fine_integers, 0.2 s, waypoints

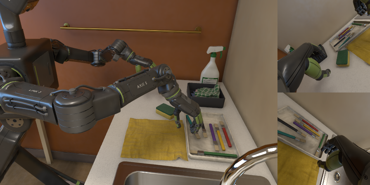R 650 -191 1029, -1 1 -100, 98 -21 -1, 31, tips 15 24 125, 21 70 126, 4 70 125, -13 70 122, -27 72 109. L 545 138 1066, 33 -10 -94, -89 29 -35, 41, tips 15 -19 124, 21 -75 125, 4 -75 125, -13 -76 122, -28 -77 109. Base. Camera 451 -800 1483, 4 89 -46, 100 -4 0
64995,-19078,102900,-24367,-19690,2,3131,1485,2352,12466,2098,6956,12585,361,7009,12515,-1252,7015,12168,-2712,7226,10930,54503,13848,106628,-17022,23445,-4116,4077,1453,-1913,12406,2122,-7496,12526,370,-7484,12522,-1259,-7599,12185,-2755,-7741,10924,0,0,0

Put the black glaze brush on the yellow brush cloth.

64940,-19026,102986,-24389,-19695,4,3132,1499,2331,12467,2096,6962,12583,365,7002,12588,-1248,7002,12161,-2718,7242,10930,54429,13930,106644,-17013,23446,-4131,4088,1465,-1890,12407,2118,-7502,12523,373,-7491,12519,-1256,-7605,12182,-2760,-7726,10918,2812,1134,1061
